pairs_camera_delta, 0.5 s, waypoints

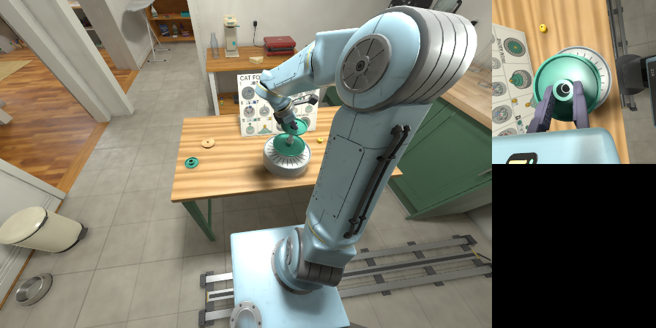R 185 -145 622, 57 44 70, 13 79 -60, 28. Base. Camera 1491, 0 -60 -80

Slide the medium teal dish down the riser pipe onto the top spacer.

position x=+0 y=+27 z=+35 grip=-9
